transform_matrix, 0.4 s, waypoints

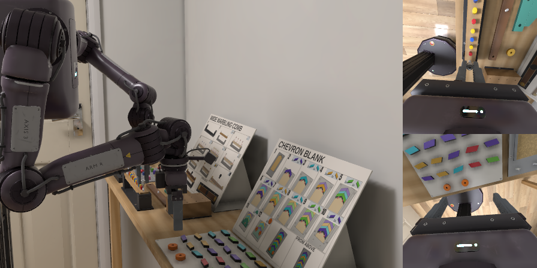R 360 -104 124, 0 0 -100, 0 -100 0, 110. L 308 362 99, 0 0 -100, 99 16 0, 15. Base. Camera 229 -1284 531, 16 97 -17, 99 -17 -1
right matrix: 1.000 0.000 -0.002 0.360 0.000 -1.000 -0.002 -0.104 -0.002 0.002 -1.000 0.124; gripper: 0.110
left matrix: -0.163 0.987 0.001 0.308 0.987 0.163 -0.004 0.362 -0.004 0.000 -1.000 0.099; gripper: 0.015
base: 0.000 0.000 0.000

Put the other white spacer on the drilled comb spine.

right matrix: 1.000 0.000 -0.002 0.360 0.000 -1.000 -0.001 -0.104 -0.002 0.001 -1.000 0.124
left matrix: -0.163 0.987 0.003 0.309 0.987 0.163 -0.004 0.361 -0.005 0.002 -1.000 0.099; gripper: 0.000
